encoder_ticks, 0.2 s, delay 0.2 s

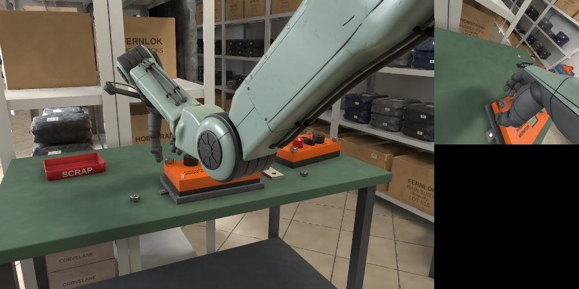R joints -18 38 75 -33 -95 57, 759 107 92, 0 0 -100, 67 -74 0, 56, tips 20 20 149, 30 98 150, 8 91 150, -13 49 79. Torso joints 661. Base. Camera -110 280 367, 90 -32 -28, -34 -94 0
1849,2484,2903,1672,969,2696,56,20,20,149,30,98,150,8,91,150,-13,49,79,661,0,0,2048

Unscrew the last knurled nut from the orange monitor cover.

1840,2504,2842,1647,956,2781,30,20,32,149,30,80,150,8,79,150,-14,49,79,661,0,0,2048
